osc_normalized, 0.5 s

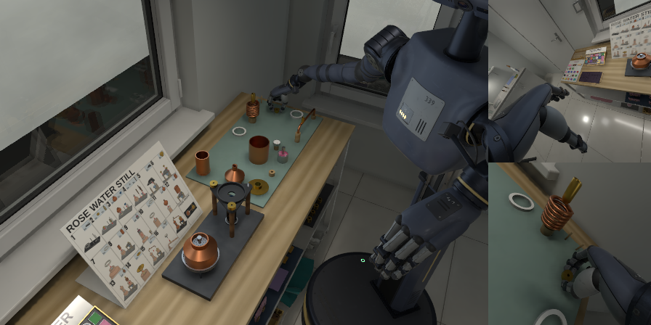R 139 -762 27, 0 0 -100, 79 -61 0, 18, tips 15 32 124, 24 66 125, 6 64 125, -10 40 63, -21 39 57. L 410 351 521, 0 0 -100, -100 0 0, 96, tips 15 12 123, 21 -106 124, 4 -106 125, -13 -107 122, -28 -104 102. Base. Camera 810 645 1077, -26 -70 -66, -94 33 2

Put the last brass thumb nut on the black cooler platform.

[0.152, 0.175, 0.352, 0.006, -0.002, 0.278, 0.94, 0.000, 0.000, 0.000, 0.000, 0.000, 0.000, 0.000, 0.000, 0.000, 0.001, 0.006, -0.033, 0.002, 0.006, -0.020, 0.000, 0.000, 0.000, 0.000, 0.000, 0.000, -1.00, 0.000, 0.000, 0.000, 0.000, 0.000, 0.000, 0.000, 0.000, 0.000, 0.000, 0.000, 0.000, 0.000, 0.000, 0.000, 0.000, 0.000, 0.000]
